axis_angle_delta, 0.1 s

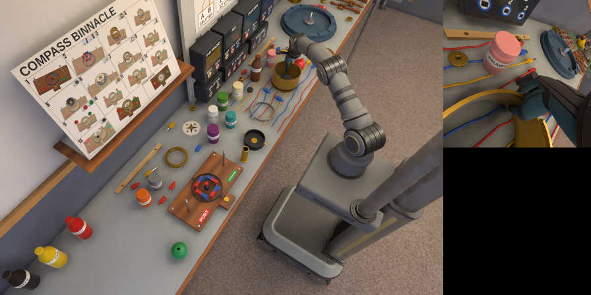R 498 -391 32, -10 24 -97, 34 -90 -26, 0, tips 13 33 103, 20 43 104, 4 44 105. Base. Camera 165 735 1069, 28 -45 -85, -83 -55 1

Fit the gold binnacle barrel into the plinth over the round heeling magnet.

position: 0.0 0.1 0.3; rotation: 0.89 0.42 -0.18 0.3; thumb: 0.5 3.2 -2.0; index: -0.5 -1.6 -0.9; middle: -0.1 -1.9 -1.3
base: 0.0 0.0 0.0
